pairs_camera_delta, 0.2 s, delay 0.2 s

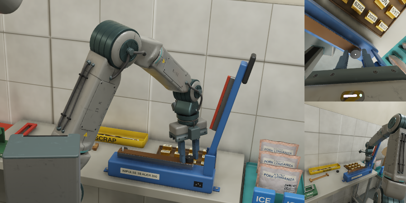R 116 175 1383, 5 94 34, 89 -20 41, 36. Base. Camera 1602, 5 -93 -36

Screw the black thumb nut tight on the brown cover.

position x=+0 y=+0 z=+0 rotation rx=+0.2 ry=+5.9 rz=+2.3 grip=-36 | base forward=+0 left=+0 turn_left=+0.0
